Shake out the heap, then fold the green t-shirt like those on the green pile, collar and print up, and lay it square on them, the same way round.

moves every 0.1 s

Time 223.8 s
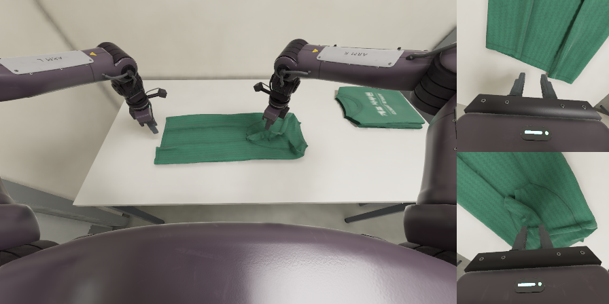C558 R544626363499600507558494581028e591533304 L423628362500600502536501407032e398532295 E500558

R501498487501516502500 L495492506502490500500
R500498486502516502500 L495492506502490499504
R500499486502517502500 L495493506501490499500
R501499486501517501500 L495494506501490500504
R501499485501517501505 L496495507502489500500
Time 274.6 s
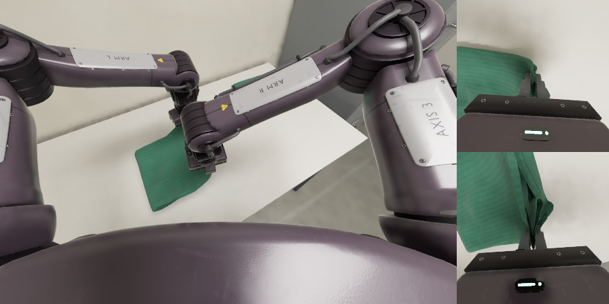C558 R483626316491597523595501531008e554525310 L457626364480595523578501562009e418529306 E500558

L501493499501501499500
R501498499
L501499499
hold
hold
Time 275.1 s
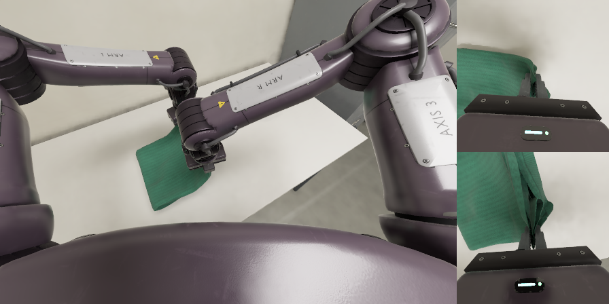C558 R483624316493597523595500531008e553524310 L457624363481595524579500562009e417528305 E500558

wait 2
R501499499
R501495499e500495500 L501495499e503495501
R501487499e500487500 L501487499e503488501
R501480499e501481500 L501479499e502482501
R501475498e501478500 L501475499e502479501
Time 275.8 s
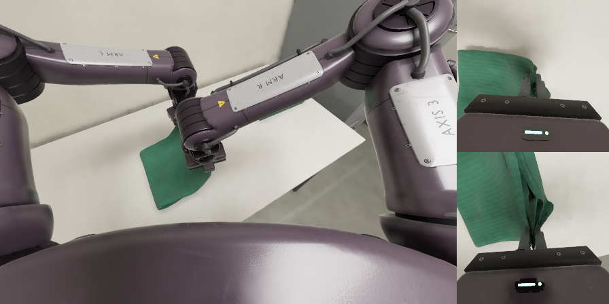C558 R483624316493597523595500531008e553524310 L457623363481595524579500562009e417527305 E500558

R501473498e502477500 L501473499e501478500
R501476499e501479500 L501476499e502480501
R501480499e501481500 L501480499e502482501
R501485499e500485501 L501485499e502485502
R501493499e499491502 L501492499e502491502
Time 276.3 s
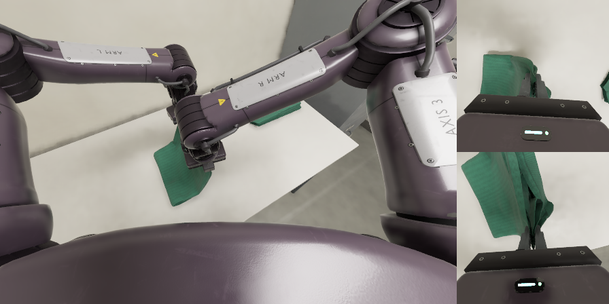C558 R483623316493597523595500531008e553523310 L457623363481595524579500562009e417527305 E500558

hold
hold
hold
hold
hold
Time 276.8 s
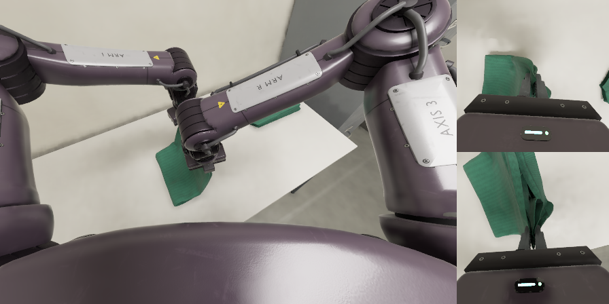C558 R483624316493597523595500531008e553524310 L457624363481595524579500562009e417528305 E500558

R501497499501499500500 L500497499
R501492499501498500500 L500492499501501500500
R501486499501498500500 L499486498
R501478499502496499500 L498478498501502499500
R501472500503495499500 L498471499501503499500
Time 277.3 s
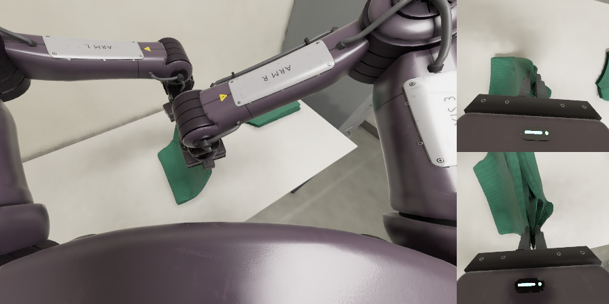C558 R483617316492597525593498536008e554521308 L456617363483595526580499560009e415525303 E500558

R500469501503495500500 L498469500501503499500
R500470502503494499500 L498469500501503498500e494486491
R499470504503493499500 L499470502502504498500e497479489
R499470505504493499500 L499470503502504498500e499480490
R500471508504492498500e504480489 L500471506502503498500e498487492
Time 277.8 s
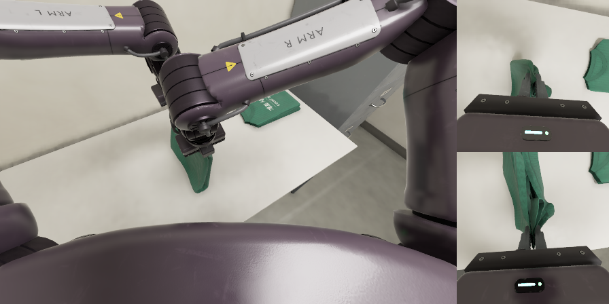C558 R482600319490595530588494547008e557511305 L455600365488595529584494554009e411515297 E500558

R500473512504492497500e501475485 L500473510503502498500e498492495
R501476518504493497500e502480487 L500476515504501497500e500495497
R503479521504494497500e504488492 L501479519504501497500
R505482524503495498500e505493495 L501482521504500498500
R506485526503495498500 L502484522504500498500
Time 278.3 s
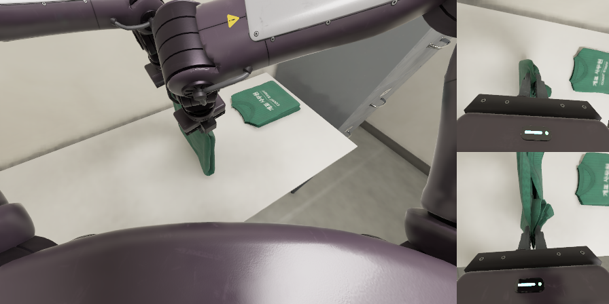C558 R483589331491593535581487556008e559502299 L454589375493593535584487552009e412512295 E500558

R507487526503495498500 L502486523503501498500
R507488526502496498500 L502487523503500498500
R506489526502496498500 L502489524503500498500
R506490527503496499500 L502491524503500498500
R507491527503496499500 L502492524503500499500
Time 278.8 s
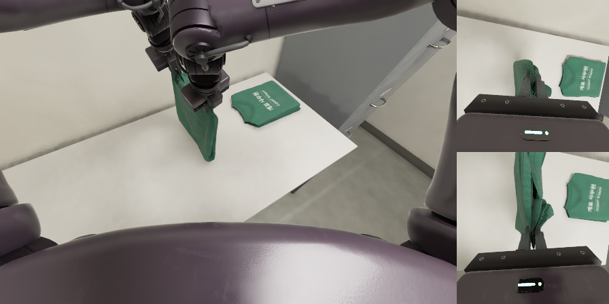C558 R486583346491592538576481562008e561501298 L455583389496592539584481551009e417512298 E500558

R507492527502496498500 L502492524503500499500
R508493528502497498500 L503493524503500498500
R507495527502497499500 L503494525
R507496527503497499500 L503495525503501499500
R507496528503497499500 L503496525503501499500
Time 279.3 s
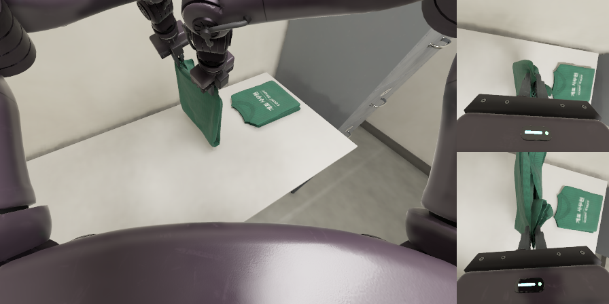C558 R489581363492591541571477566008e560502298 L456581404499590543584477550009e427515303 E500558

R507496528502497499500 L502496525502500499500
R507497527502497499500 L503497524502500499500
R506498521502497499500 L502498519503500499500
R504498514501498499500 L502498512
R502498506 L501498504
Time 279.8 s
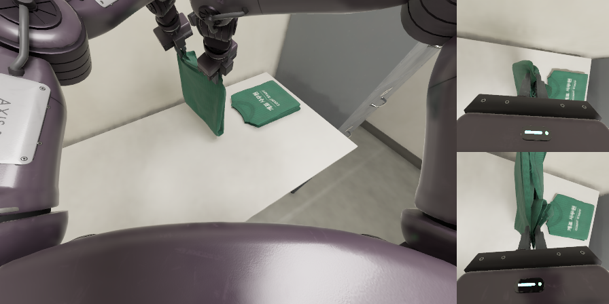C558 R491580375491590542568474569008e557504300 L457580415500589545583475549009e441521308 E500558

hold
hold
hold
hold
hold
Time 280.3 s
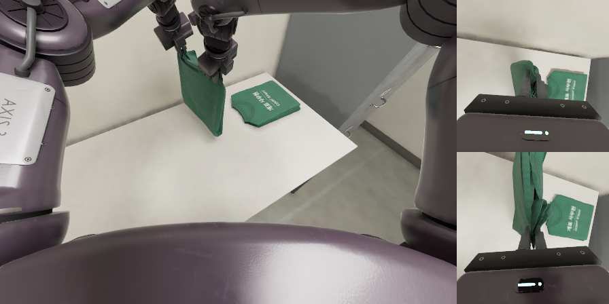C558 R491580375491590543568474569008e557504300 L457580415500589546583475549009e442522309 E500558

hold
R502499498 L501500496
hold
R501498498 L500499496
hold
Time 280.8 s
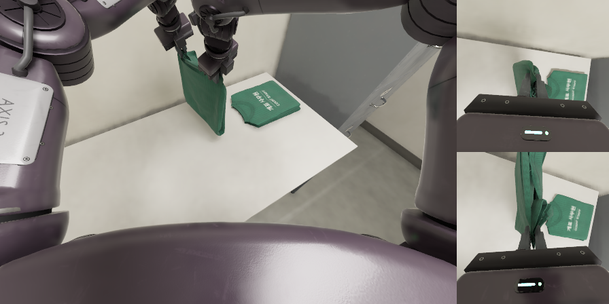C558 R492580375491590543568474569008e557504300 L457580415500589546583475549009e441522308 E500558

hold
hold
hold
hold
hold
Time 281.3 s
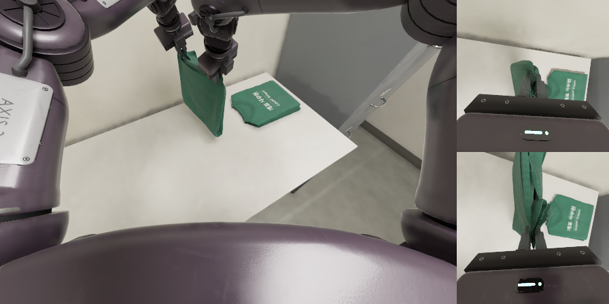C558 R492580375491590543568474569008e557504300 L457580415500589546583475549009e441522308 E500558

hold
hold
hold
hold
hold
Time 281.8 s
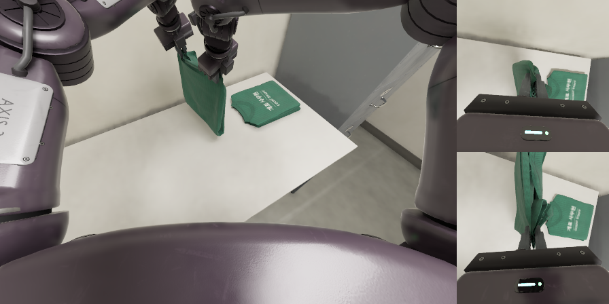C558 R492580375491590543568474569008e557504300 L457580415500589546583475549009e441522308 E500558

hold
hold
hold
hold
hold
B501499500
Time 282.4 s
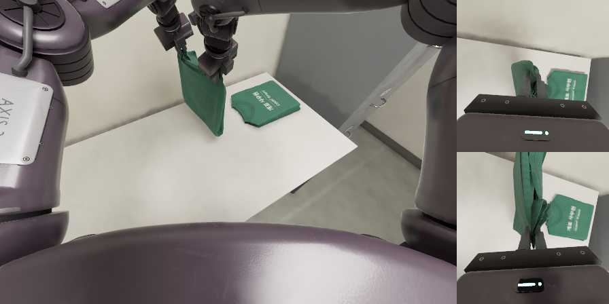C558 R492580375491590543568474569008e557504300 L457580415500589546583475549009e441522308 E500558

B504496498
B510490494
B517483491
L505501500500500500500 B524476488
B530471484
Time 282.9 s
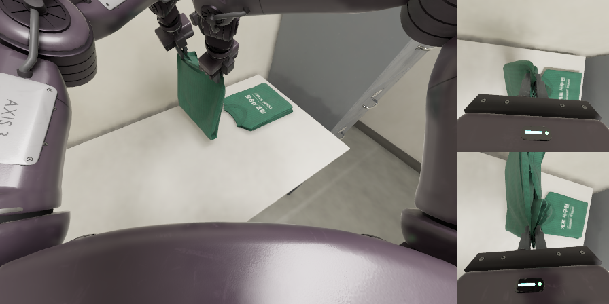C558 R492580376492590543568474569008e556505300 L457580416501589546583474549009e441522308 E500558

B534466482
B537463481
B539461480
B540460478
B539459478
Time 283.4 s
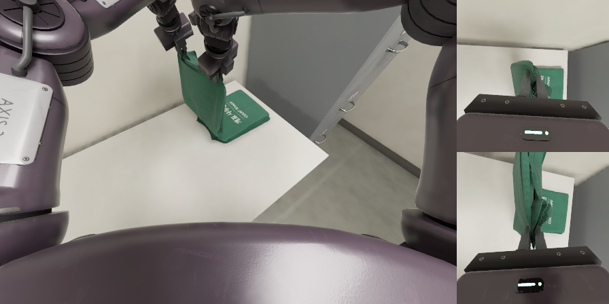C558 R492580375491590543568474569008e554504298 L457580415501589546583474549009e439522306 E500558

B538460479
B537463481
B533467483
B528472485
B523478488
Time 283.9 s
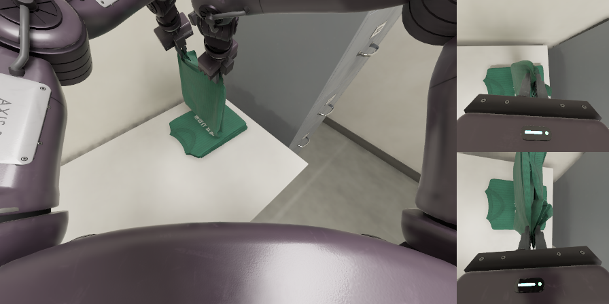C558 R491580374491590542568474569008e555504298 L457580415500589545583475549009e438521306 E500558

B517484491
B510490495
hold
L497499494
hold
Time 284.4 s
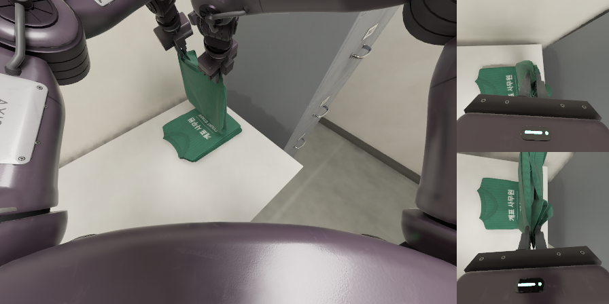C558 R492579374491590543568474569008e557504300 L457579415500589546583474549009e440521308 E500558

hold
hold
hold
hold
L500499497
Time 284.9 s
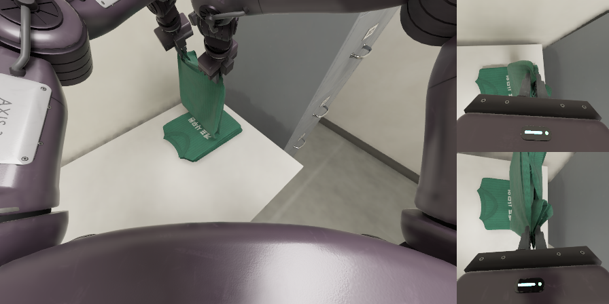C558 R492580375491590542568474569008e557504300 L457580415500589545583474549009e441522308 E500558

hold
hold
hold
hold
L501499497
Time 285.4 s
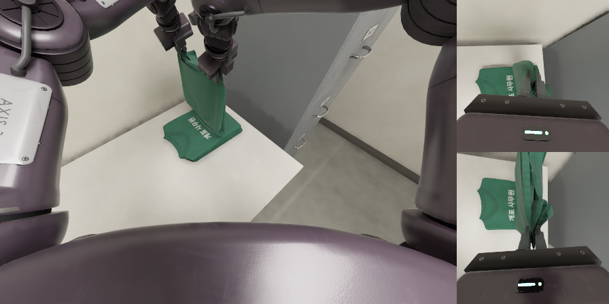C558 R492580375491590543568474569008e557504300 L457580415501589546583474549009e441522308 E500558

hold
hold
hold
hold
hold
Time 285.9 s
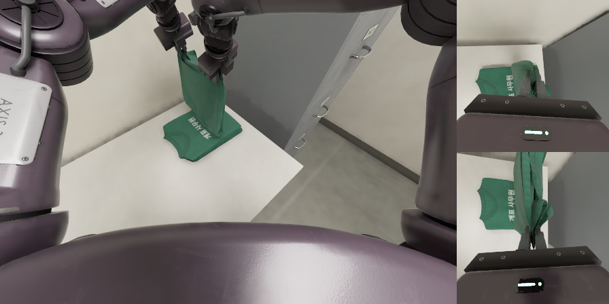C558 R492580375491590543568474569008e557504300 L457580415501589546583474549009e441522308 E500558

hold
hold
hold
hold
hold
